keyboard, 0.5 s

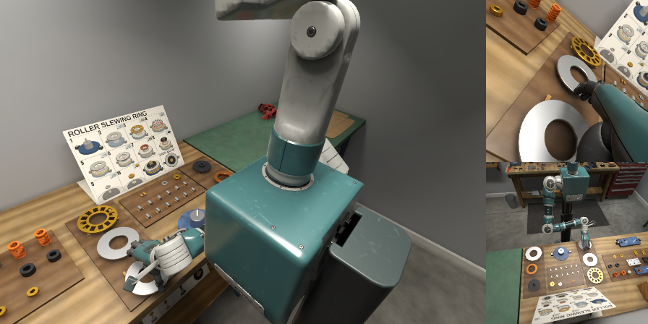R -209 720 424, -8 100 3, -76 -8 64, 96, tips 15 -30 113, 21 123 113, 4 123 114, -13 124 111, -29 119 91. Base. Camera 757, 6 57 82, 99 -11 0

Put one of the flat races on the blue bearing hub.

> d2 f9 s4 thumb 0 -3 -3 index 0 4 -3 middle 0 4 -4 ring 0 4 -4 little 0 3 -3
